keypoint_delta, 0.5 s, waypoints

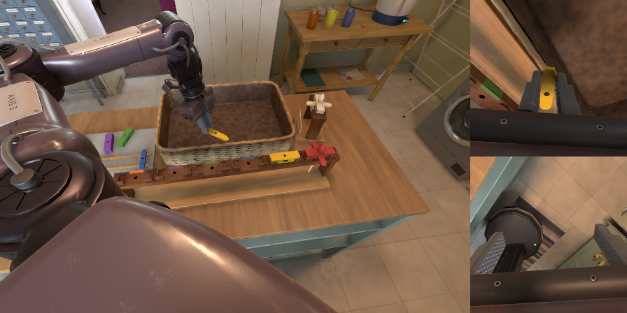R 555 367 62, 0 100 0, 80 0 -59, 110. L -90 490 466, 19 98 -10, 45 0 89, 17. Base. Head 36 54. Camera 1543, 0 81 58, 100 0 0

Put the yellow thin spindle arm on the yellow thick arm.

R501500500500501500499501500 L652499527477502463475502509 B500501500 E498500
